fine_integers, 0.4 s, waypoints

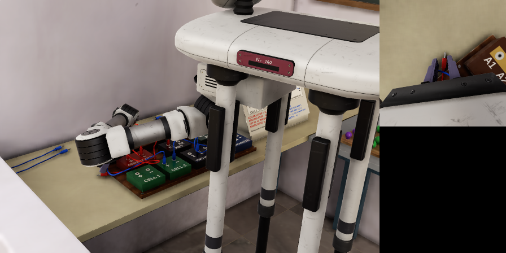R 668 73 839, 28 33 -90, 77 -64 0, 23. Base. Camera -440 1020 1676, 55 -72 -42, -79 -61 3
66833,7342,83884,-26254,-12246,-5971,2319,0,0,0

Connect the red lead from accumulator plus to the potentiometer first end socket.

66128,6989,81806,-26256,-12250,-5964,2320,2,3,0
